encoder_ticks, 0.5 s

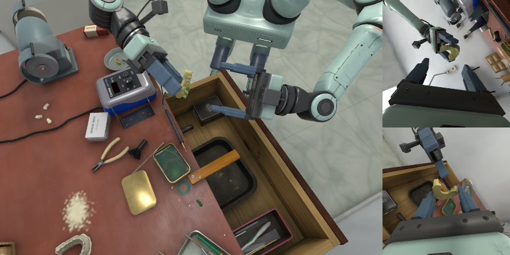R joints 19 35 39 62 20 53 47, 542 -68 954, 36 83 -42, 67 8 74, 57. L joints 22 47 39 70 65 64 -86, 517 24 955, 23 -95 22, 81 6 -58, 81. Torso joints 165. Camera 803 75 1343, -40 -19 -90, -34 94 -4
2265,2451,2492,2751,2276,2653,2578,57,2303,2583,2488,2843,2788,2777,1071,81,165

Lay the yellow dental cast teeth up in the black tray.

2308,2448,2532,2794,2338,2632,2553,54,2278,2634,2505,2801,2797,2790,1043,81,165
